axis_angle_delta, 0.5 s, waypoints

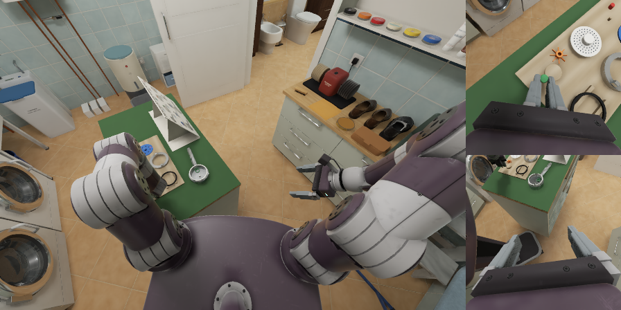R 291 -213 292, 27 63 -73, 94 -34 5, 94. L 294 445 55, 14 57 -81, 97 -25 0, 15. Base. Camera 12 5 867, 55 3 -83, 6 -100 0

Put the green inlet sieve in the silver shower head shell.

right position: -0.1 -0.1 0.0; rotation: 0.85 -0.50 -0.19 0.1
left position: 4.9 -7.0 3.7; rotation: 0.00 0.00 -1.00 15.7; gripper: 0.0
base: 0.0 0.0 0.0
